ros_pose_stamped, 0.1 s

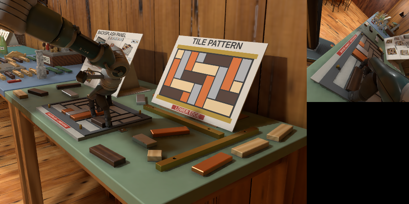R 218 -475 877, 0 -5 -100, 42 91 -5, 49, tips 15 2 124, 15 87 122, 6 45 63, -10 43 56, -22 42 51. Base. Camera -559 -1092 1232, 84 46 -29, 47 -88 -2
pose: {position: {x: 0.2178, y: -0.4750, z: 0.8771}, orientation: {x: 0.213, y: 0.977, z: -0.026, w: 0.008}}
gripper: {position: 0.0493}
thumb: {thumb_x: 0.0153, thumb_y: 0.0015, thumb_z: 0.1239}
index: {index_x: 0.0154, index_y: 0.0868, index_z: 0.1221}
middle: {middle_x: 0.0064, middle_y: 0.0449, middle_z: 0.0630}
ring: {ring_x: -0.0100, ring_y: 0.0433, ring_z: 0.0557}
little: {little_x: -0.0218, little_y: 0.0419, little_z: 0.0509}
base: {forward: 0.0000, left: 0.0000, turn_left: 0.000}

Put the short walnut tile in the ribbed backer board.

pose: {position: {x: 0.2184, y: -0.4747, z: 0.8765}, orientation: {x: 0.212, y: 0.977, z: -0.026, w: 0.008}}
gripper: {position: 0.0356}
thumb: {thumb_x: 0.0159, thumb_y: 0.0039, thumb_z: 0.1239}
index: {index_x: 0.0154, index_y: 0.0852, index_z: 0.1226}
middle: {middle_x: 0.0064, middle_y: 0.0445, middle_z: 0.0630}
ring: {ring_x: -0.0102, ring_y: 0.0436, ring_z: 0.0554}
little: {little_x: -0.0213, little_y: 0.0415, little_z: 0.0513}
